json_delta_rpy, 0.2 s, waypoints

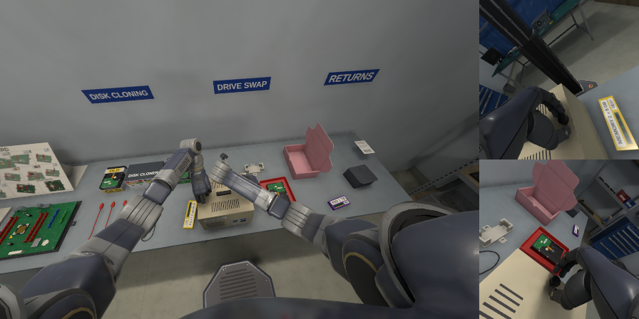R 449 -111 996, 0 0 -100, 6 -100 0, 25, tips 16 27 124, 24 67 125, 6 67 126, -10 41 61, -22 40 55. L 456 107 994, 0 0 -100, 99 12 0, 24, tips 19 -28 124, 23 -67 124, 7 -68 124, -10 -41 60, -22 -40 55. Base. Head -10 52. Camera 109 -12 1679, 60 -11 -79, -17 -98 0

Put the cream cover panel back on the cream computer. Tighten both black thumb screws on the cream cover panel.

{"right": {"position": {"x": 0.2, "y": 0.1, "z": -0.7}, "rotation": {"roll": 0.0, "pitch": 0.1, "yaw": 0.5}, "grip": 0.27, "thumb": {"thumb_x": -1.0, "thumb_y": 0.0, "thumb_z": 0.0}, "index": {"index_x": -0.3, "index_y": -0.1, "index_z": 0.1}, "middle": {"middle_x": 0.0, "middle_y": -0.1, "middle_z": -1.0}, "ring": {"ring_x": 0.0, "ring_y": 0.0, "ring_z": 2.0}, "little": {"little_x": 0.0, "little_y": 0.0, "little_z": 2.0}}, "left": {"position": {"x": 0.5, "y": -0.1, "z": 0.3}, "rotation": {"roll": 0.0, "pitch": 0.1, "yaw": 0.5}, "grip": 0.30, "thumb": {"thumb_x": -5.0, "thumb_y": 3.0, "thumb_z": 1.0}, "index": {"index_x": 0.0, "index_y": 0.0, "index_z": 1.0}, "middle": {"middle_x": 0.0, "middle_y": 1.7, "middle_z": 0.9}, "ring": {"ring_x": 0.0, "ring_y": 0.0, "ring_z": 2.0}, "little": {"little_x": 0.2, "little_y": 0.3, "little_z": 1.1}}, "base": {"forward": 0.1, "left": 0.1, "turn_left": 0.0}}
